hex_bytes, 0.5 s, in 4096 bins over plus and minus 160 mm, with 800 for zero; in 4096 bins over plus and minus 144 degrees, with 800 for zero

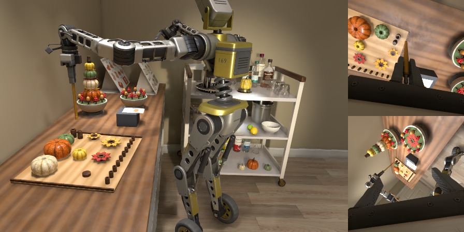R -76 125 1757, -45 65 -62, 65 71 28, 110. L -454 248 1120, 0 100 0, -2 0 100, 12. Base. Camera 520, 1 34 94, 100 -4 0

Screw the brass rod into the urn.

800800800800800800000739DCA6417FD804819EE0800800800
